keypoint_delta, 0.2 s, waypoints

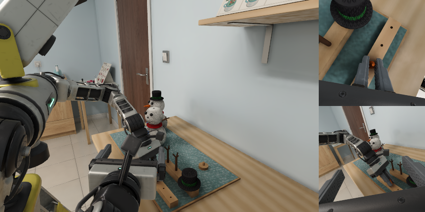R -61 229 369, 4 7 100, 100 5 -5, 110. L -16 450 559, 38 85 -36, -68 0 -73, 12. Base. Camera 498, -1 31 95, 100 2 0

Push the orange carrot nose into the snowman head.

L500492500508500509492500491 B500500500
